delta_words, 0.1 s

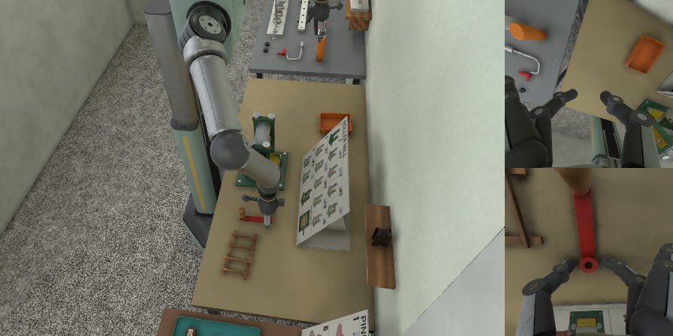R 3 1258 752, -1 100 0, 13 0 99, 40, tips 0 -30 145, 23 102 130, 0 27 146, -23 100 131. L 241 953 1484, -1 100 0, 16 0 -99, 34, tips 0 27 145, 23 -103 129, 0 -25 147, -23 -101 131. Base. Camera 1277, -4 78 62, 100 5 0

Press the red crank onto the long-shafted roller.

R right 0 tipaway 0 open 1t500500500i500501499m500500500r500503497 L right 0t500501500i500500500m500500500r500498498 B500500500
